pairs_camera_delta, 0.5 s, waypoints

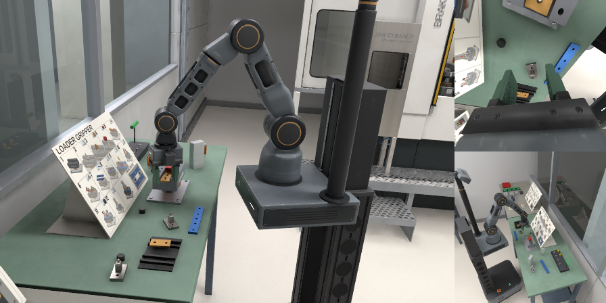R -196 81 1272, -6 93 35, 90 -10 43, 50. Base. Camera 1516, 6 -94 -34

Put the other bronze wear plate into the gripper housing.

position x=+14 y=+82 z=-122 rotation rx=+2.8 ry=-42.0 rz=-15.8
